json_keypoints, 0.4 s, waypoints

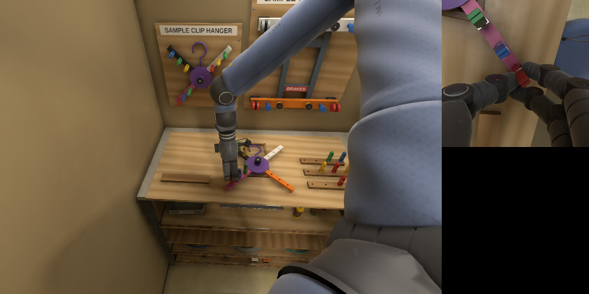R 577 -383 900, -18 1 -98, -86 48 16, 0, tips 0 -7 174, 15 17 178, -15 1 174. Base. Head -32 41. Camera 140 -65 1544, 63 -39 -67, -53 -85 0
{"arm": {"points": [597.9, -384.2, 1018.1, 585.5, -387.8, 898.3, 568.2, -378.2, 901.5], "thumb": [0.0, -6.6, 173.8], "index": [15.2, 16.7, 178.2], "middle": [-15.2, 1.2, 173.8]}, "base": [0.0, 0.0, 0.000], "head": [-0.562, 0.720]}

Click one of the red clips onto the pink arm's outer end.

{"arm": {"points": [596.3, -384.5, 1022.9, 584.4, -387.8, 903.1, 567.1, -378.2, 906.2], "thumb": [0.0, 19.7, 158.0], "index": [15.2, -12.3, 165.3], "middle": [-15.2, -14.3, 165.2]}, "base": [0.1, 0.0, 0.000]}
